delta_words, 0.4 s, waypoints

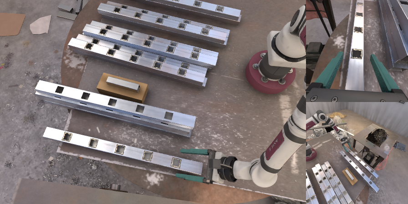R 69 776 118, -78 60 19, 23 0 97, 68. Camera 815, -3 92 40, 100 3 0

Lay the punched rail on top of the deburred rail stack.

R left 145 up 6 away 36 tipnear 3 tipright 10
